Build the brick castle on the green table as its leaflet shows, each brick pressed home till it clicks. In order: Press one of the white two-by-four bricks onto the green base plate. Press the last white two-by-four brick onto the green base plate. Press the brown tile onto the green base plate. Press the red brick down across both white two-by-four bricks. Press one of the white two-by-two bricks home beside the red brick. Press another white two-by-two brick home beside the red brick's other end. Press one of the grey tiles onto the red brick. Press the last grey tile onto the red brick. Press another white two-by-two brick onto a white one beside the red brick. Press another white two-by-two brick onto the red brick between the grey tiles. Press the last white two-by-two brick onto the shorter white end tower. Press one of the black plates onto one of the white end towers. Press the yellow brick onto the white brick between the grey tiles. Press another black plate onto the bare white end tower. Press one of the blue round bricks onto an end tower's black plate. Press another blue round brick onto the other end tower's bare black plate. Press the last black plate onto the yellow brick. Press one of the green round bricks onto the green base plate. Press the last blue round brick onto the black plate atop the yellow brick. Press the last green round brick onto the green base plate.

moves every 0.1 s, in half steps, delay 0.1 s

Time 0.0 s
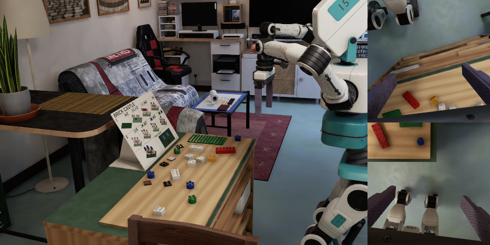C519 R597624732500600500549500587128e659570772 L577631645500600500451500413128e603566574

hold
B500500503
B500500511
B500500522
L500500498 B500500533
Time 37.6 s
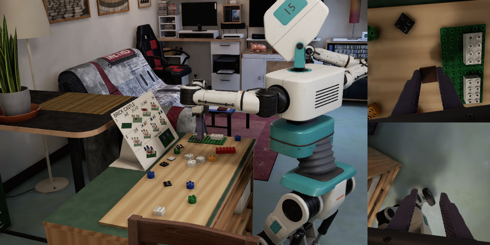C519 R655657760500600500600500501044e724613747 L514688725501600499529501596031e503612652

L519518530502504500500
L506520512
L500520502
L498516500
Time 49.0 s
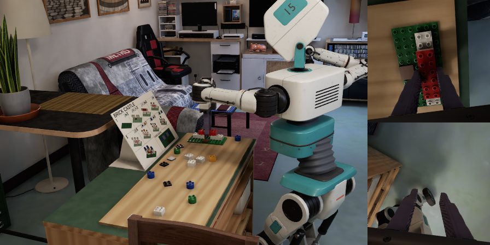C519 R655657760500600500600500501044e724614747 L523690744500600500533500594031e514615669

L500520500
L500524500
L500528500
hold
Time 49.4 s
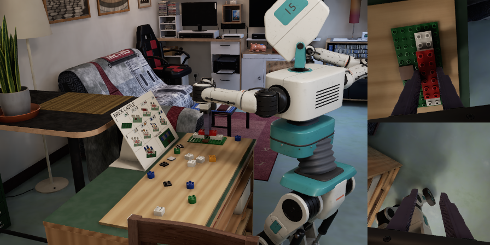C519 R655657760500600500600500501044e724614747 L523690744500600501533500594031e514615669

hold
L500514500
L500504500
L500502500
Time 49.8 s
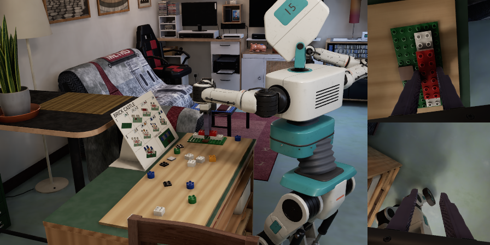C519 R655657760500600500600500501044e724614747 L523691744500600500533500594031e514615670

hold
hold
L500502500500500500514
hold
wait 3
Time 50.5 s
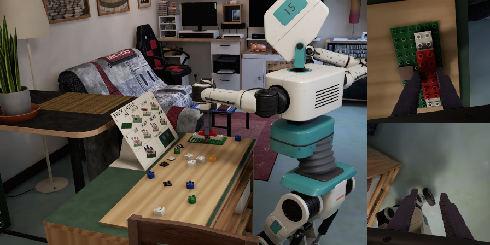C519 R655657760500600500600500501044e724614747 L523691744500600500533500594031e514615669

hold
L500496500
L500488500
L500480500
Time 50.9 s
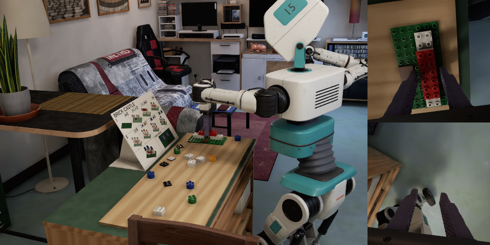C519 R655657760500600500600500501044e724614747 L524691744500600500533500594045e514615669

L498478498
L494478486498502498500
L487480470498506498500
L479484447500512500500
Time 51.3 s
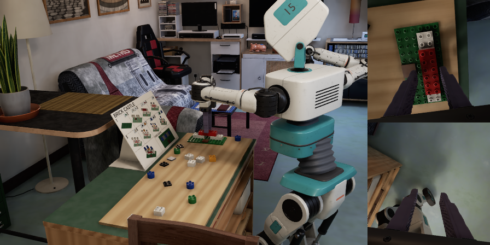C519 R655657760500600500600500501044e724614747 L523686742500600500533500594045e513613668

L466492421500516500500
L457500405500520500500
L455506399500522500500
L455510395498522498500
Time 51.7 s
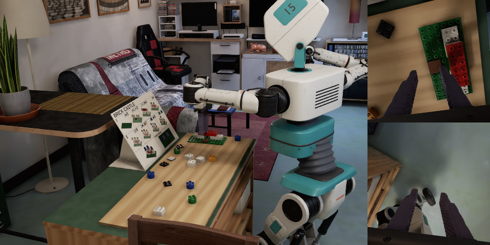C519 R655657760500600500600500501044e724614747 L516684727500600500544500590045e503611653

L455512393498522498500
L455516395498522500500
L453516395498522500500e487500398
L457516403498520500500
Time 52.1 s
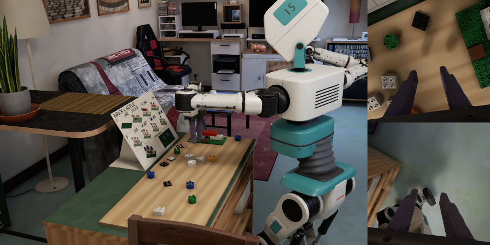C519 R655657760500600500600500501044e724614747 L506687704500600501559500581045e496612629

L466514419498516498500
L476512441498512498500
L485508466498506500500
L494506486
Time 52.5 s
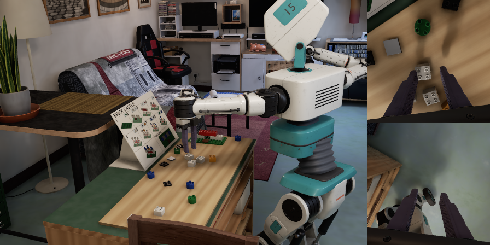C519 R655657760500600500600500501044e724614747 L498690686500600501569499573045e496613611

hold
L500500498500502500500
hold
L500500500500500500500
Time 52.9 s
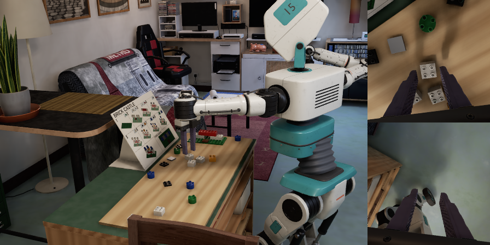C519 R655657760500600500600500501044e724614747 L498691684500600500570500572045e496613609

L498506502
L500514500
L500522498
L500528500
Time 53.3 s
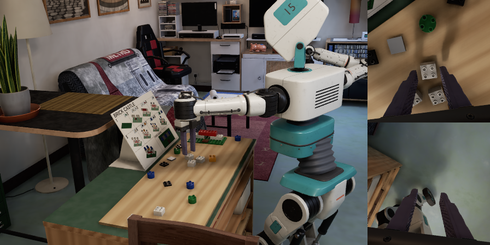C519 R655657760500600500600500501044e724614747 L497692684500600500570500572045e496614609

L500526500
L500516500
L500506500
L500502500
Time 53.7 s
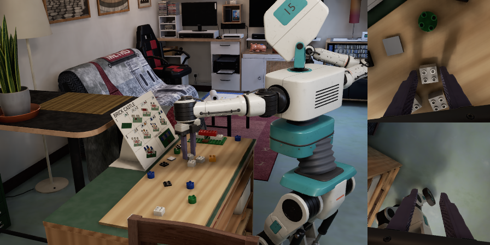C519 R655657760500600500600500501044e724614747 L497697684500600500570500572045e496616610

hold
hold
L500500500500502500460
L500500500500502500460
L500500500500500500460
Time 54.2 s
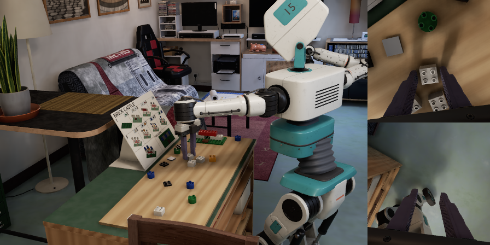C519 R655657760500600500600500501044e724614747 L497697684500600500570500571045e496616610

hold
L500500500500500500464
hold
L500494500
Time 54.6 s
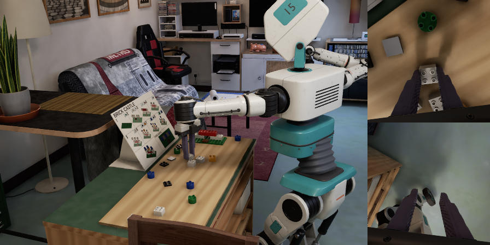C519 R655657760500600500600500501044e724614747 L497697684500600500570500571031e496616610

L500486500
L500478500
L502472502
L508470510500498500500
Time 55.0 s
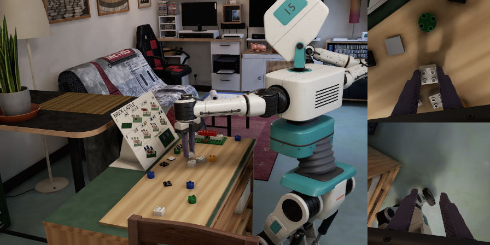C519 R655657760500600500600500501044e724614747 L497694684500600500570500571031e496615609

L519472524500494500500
L531476543498490500500e497482548
L546478565498486500500e498482572
L558478578500482500500
